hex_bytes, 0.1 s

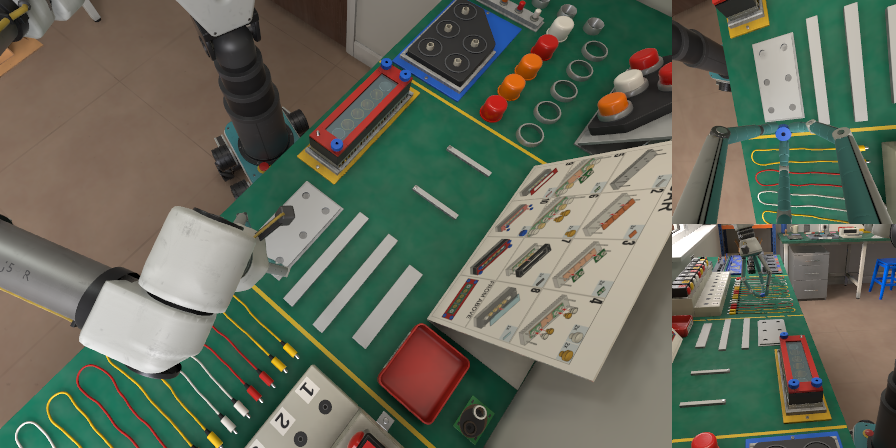R -139 588 163, -6 96 26, 17 27 -95, 19, tips 0 -16 199, 13 7 199, -15 9 199. Base. Camera 1483, -1 93 36, 100 1 0

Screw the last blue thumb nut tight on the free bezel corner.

8E17338287B17A3635F8E800800800800800800800800800800800800
